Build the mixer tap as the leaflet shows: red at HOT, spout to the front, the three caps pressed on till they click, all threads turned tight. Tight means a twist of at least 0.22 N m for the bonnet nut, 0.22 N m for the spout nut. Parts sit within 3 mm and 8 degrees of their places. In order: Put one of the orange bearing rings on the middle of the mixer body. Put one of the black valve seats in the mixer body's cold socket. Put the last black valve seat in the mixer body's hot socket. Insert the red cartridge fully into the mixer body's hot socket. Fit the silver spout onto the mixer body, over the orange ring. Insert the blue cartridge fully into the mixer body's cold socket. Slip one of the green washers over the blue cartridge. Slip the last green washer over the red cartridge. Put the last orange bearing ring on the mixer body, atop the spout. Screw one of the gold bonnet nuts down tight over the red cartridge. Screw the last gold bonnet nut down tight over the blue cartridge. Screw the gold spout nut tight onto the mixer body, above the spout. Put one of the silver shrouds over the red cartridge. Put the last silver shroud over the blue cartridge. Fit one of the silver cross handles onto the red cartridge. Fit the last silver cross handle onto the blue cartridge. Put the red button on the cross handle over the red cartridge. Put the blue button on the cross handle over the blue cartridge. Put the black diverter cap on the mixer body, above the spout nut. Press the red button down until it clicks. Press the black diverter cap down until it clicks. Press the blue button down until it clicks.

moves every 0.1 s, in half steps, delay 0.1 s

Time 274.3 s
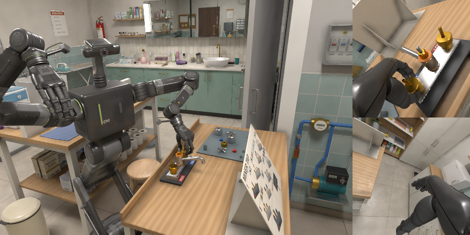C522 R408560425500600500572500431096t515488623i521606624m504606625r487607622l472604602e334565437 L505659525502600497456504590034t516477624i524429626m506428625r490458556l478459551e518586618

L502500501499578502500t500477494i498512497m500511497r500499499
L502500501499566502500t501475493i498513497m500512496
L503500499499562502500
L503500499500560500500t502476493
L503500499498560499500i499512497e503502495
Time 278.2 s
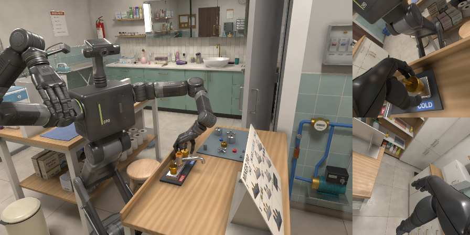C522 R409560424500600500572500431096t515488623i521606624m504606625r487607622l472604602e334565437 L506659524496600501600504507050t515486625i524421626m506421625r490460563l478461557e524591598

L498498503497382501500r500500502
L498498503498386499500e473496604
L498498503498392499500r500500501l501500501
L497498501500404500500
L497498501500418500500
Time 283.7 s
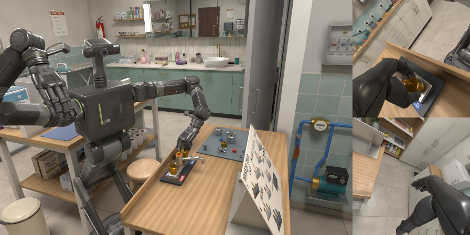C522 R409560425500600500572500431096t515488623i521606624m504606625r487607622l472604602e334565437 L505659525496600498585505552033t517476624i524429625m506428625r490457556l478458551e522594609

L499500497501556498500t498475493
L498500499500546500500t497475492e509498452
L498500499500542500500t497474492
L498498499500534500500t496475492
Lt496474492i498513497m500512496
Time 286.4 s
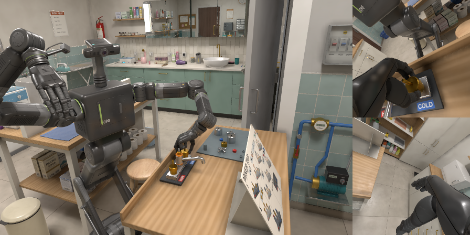C522 R409560425500600500572500431096t515488623i521606624m504606625r487607622l472604602e334565437 L506659524496600502598505479032t519476624i524429625m505429625r490457556l478458551e524594588

Lt489470488m501514495
hold
hold
L498498499t493484496i499508499m500507498
Lt501500500i500500501m499500500
Lt500501500i500499500m500499500
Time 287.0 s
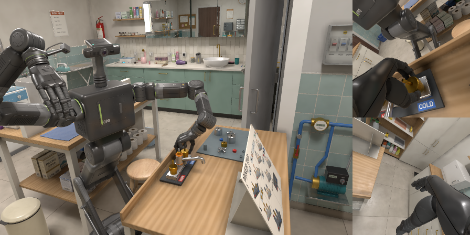C522 R409560425500600500572500431096t515488623i521606624m504606625r487607622l472604602e334565437 L505659524496600502597505477034t520477624i524428626m505429625r490457556l478458551e524594587

Lt499501500i500499500m500499500
L499498502t498501500i500498499m500498500
L499496502t498502500i500498500m500497500
L499482502t497508500i500493500m500493500r500502504l501502502
L499464502t496509500i500495500m501495500r500501503l501502503
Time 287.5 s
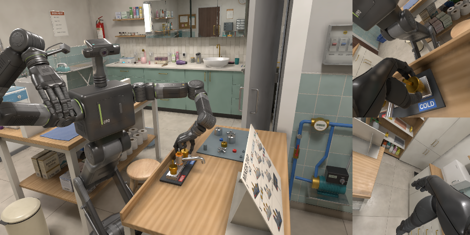C522 R409560424500600500572500431096t515488623i521606624m504606625r487607622l472604602e334565437 L505657524496600502597505475046t518483624i524422626m505423625r490458558l478459552e524594587

L501446503t497505500r500502507l501502505
L501436503500498500500t498501500m501499500r500500504
L506434506500482500500t499499500r500500504
L515440513500464500500r500500502l500500502e498472545
L540466530500446500500r500500502
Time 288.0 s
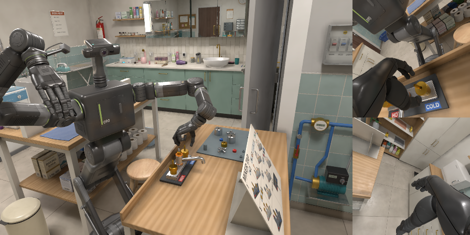C522 R409560424500600500572500431096t515488623i521606624m504606625r487607622l472604602e334565437 L507644525496600501599504490050t515486624i524421625m506421625r490459564l478461557e524589592

L564492546500436500500r500500502l500500502
L580510557500430500500
L585516560500430500500r500501501l501500502
L586516559498432499500r500501501e477512584
L585514558498432499500e475504580
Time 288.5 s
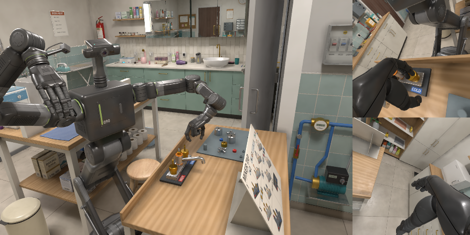C522 R409560425500600500572500431096t515488623i521606624m504606625r487607622l472604602e334565437 L526646538496600498590505544050t515486624i524421625m506421625r490459566l479461560e520591613

L584514555498432499500
L583514557500430500500
L583514557500432500500
L583514557500432500500
L583514557500432500500
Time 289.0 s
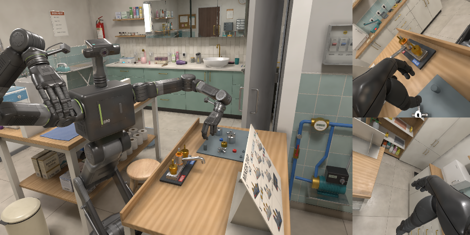C522 R409560425500600500572500431096t515488623i521606624m504606625r487607622l472604602e334565437 L544649550497600496557505582050t515486624i524421625m506421625r490460566l479461560e514593628

L582514554500432500500
L579514552501434498500
L573512549499440497500
L557508537499452497500
L540506527500468500500
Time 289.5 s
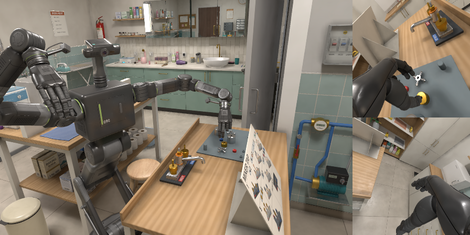C522 R409560425500600500572500431096t515488623i521606624m504606625r487607622l472604602e334565437 L562653563500600495507505600050t515486624i524421625m506421625r490460566l479461560e509594636

L519502511500484500500
L507500504
hold
L498498499501500498500
hold
hold
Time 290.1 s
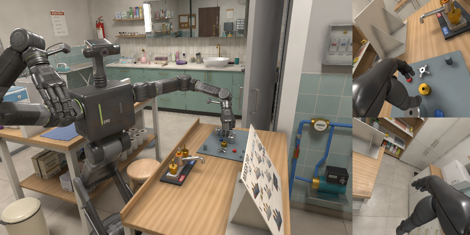C522 R409560425500600500572500431096t515488623i521606624m504606625r487607622l472604602e334565437 L564653564500600495503505600050t515486624i524421625m506421625r490460566l479461560e508595637

hold
hold
hold
L498498496
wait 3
L498512499t500498500i500502500m500502500
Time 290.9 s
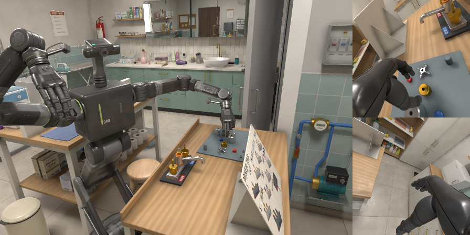C522 R409560425500600500572500431096t515488623i521606624m504606625r487607622l472604602e334565437 L564653563500600495503505600050t515486624i524421625m506421625r490460566l479461560e508594637

L499528497t500493500i499503500m500503500l500500499
L499548497t500498500i500502500m500502500l500500499
L499560497t500493499i499504500m500504499r500500499
L499562497t500502500i500500501m500499500r500500501l500500501
L498556496i500499500r500500501l500500501e512500486
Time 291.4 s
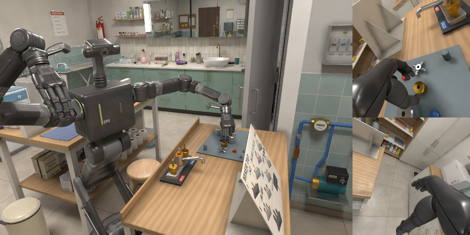C522 R409560425500600500572500431096t515488623i521606624m504606625r487607622l472604602e334565437 L564665563500600495503505600042t515481624i523424626m506424625r490460566l479461560e510596635

L498542499e506500490
L500528500500500500500
hold
hold
L498500499
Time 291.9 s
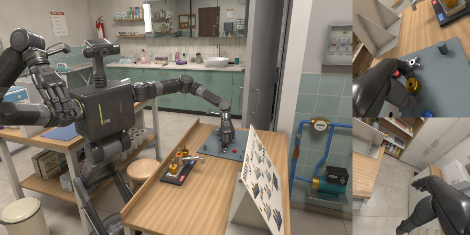C522 R409560425500600500572500431096t515488623i521606624m504606625r487607622l472604602e334565437 L564670563500600495503505600047t515484624i524423625m506423625r490460567l478461560e511596633

hold
Lt499499500
Lt500494500i500506500m500505500
Lt500488500i500511500m500511500
Lt500497500i500503500m500503500r500500499
Lt500492498i500502499m500502499l501500499
Lt501486497i499504499m500504498r500500497l501500497
Lt502476494i499511498m499511497r500500497
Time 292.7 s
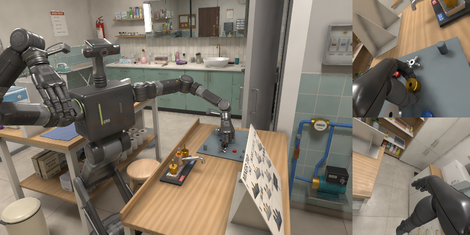C522 R409560425500600500572500431096t515488623i521606624m504606625r487607622l472604602e334565437 L564670563500600495503505600031t515475624i524430625m506429624r490460565l479461559e511596633

Lt502480495i499511498r500500497l501500497
Lr500500497l501500497
L500490500500498500500t501481495m500510497r500500497
L500474500500494500500r500500497l500500498
L489458491500480500500r500500497l500500498
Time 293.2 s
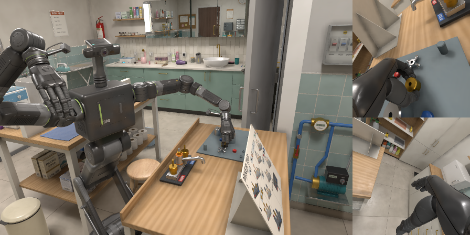C522 R409560425500600500572500431096t515488623i521606624m504606625r487607622l472604602e334565437 L564670563500600495502505600028t515474624i524431625m506431625r490460561l479461555e510596634

L467450474500458500500
L448452459500446500500r500499497l500499498
L439458449500444500500
L438466446500446500500
L440470447500448500500
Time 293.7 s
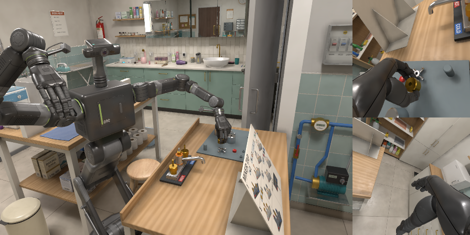C522 R409560425500600500572500431096t515488623i521606624m504606625r487607622l472604602e334565437 L555660556501600496469504595028t515474624i524431625m506431625r490459557l479460552e504595642

L442472448498448499500r500499499l500499499
L441472450500446500500
L437470445500442500500
L431466440500438500500r499498499l500499500
L426464432498432499500e561480417
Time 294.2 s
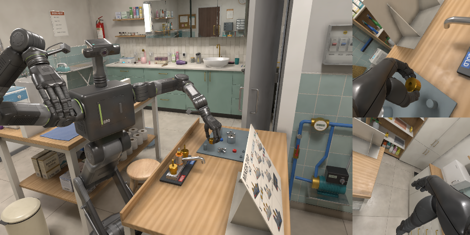C522 R409560425500600500572500431096t515488623i521606624m504606625r487607622l472604602e334565437 L538653542503600497428504569028t515474624i524431625m506431625r490458556l478459551e507594638

L421462429498428499500e571472379
L417460427500424500500e578464344
L415460426500424500500e568466316
Re500500500 L415460426500424500500e550462296
L414462425501424503500e524446293
